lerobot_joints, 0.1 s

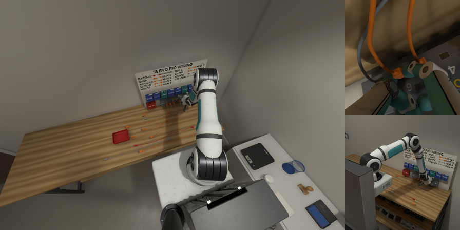R joints 22 65 93 -33 -24 9, 723 -203 56, 70 -3 -72, 72 10 69, 38, tips 0 28 100, 11 -3 145, 16 22 108, -15 20 107, -15 -5 147. Torso joints 875. Camera 11 162 950, 53 -18 -83, -33 -95 0
{"j1.pos": 21.8, "j2.pos": 64.8, "j3.pos": 93.1, "j4.pos": -33.5, "j5.pos": -24.3, "j6.pos": 9.5, "grip.pos": 24, "thumb_x.pos": 0.0, "thumb_y.pos": 28.3, "thumb_z.pos": 99.6, "index_x.pos": 11.3, "index_y.pos": -3.2, "index_z.pos": 145.1, "middle_x.pos": 16.1, "middle_y.pos": 21.6, "middle_z.pos": 107.9, "ring_x.pos": -15.3, "ring_y.pos": 20.4, "ring_z.pos": 107.2, "little_x.pos": -15.1, "little_y.pos": -4.7, "little_z.pos": 146.8, "t1.pos": 874.8}

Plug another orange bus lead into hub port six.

{"j1.pos": 21.7, "j2.pos": 64.9, "j3.pos": 92.8, "j4.pos": -33.7, "j5.pos": -24.3, "j6.pos": 9.7, "grip.pos": 24, "thumb_x.pos": 0.0, "thumb_y.pos": 28.2, "thumb_z.pos": 99.7, "index_x.pos": 17.3, "index_y.pos": -5.2, "index_z.pos": 145.2, "middle_x.pos": 16.1, "middle_y.pos": 21.7, "middle_z.pos": 107.9, "ring_x.pos": -15.4, "ring_y.pos": 20.6, "ring_z.pos": 107.4, "little_x.pos": -20.5, "little_y.pos": -6.7, "little_z.pos": 146.8, "t1.pos": 874.8}
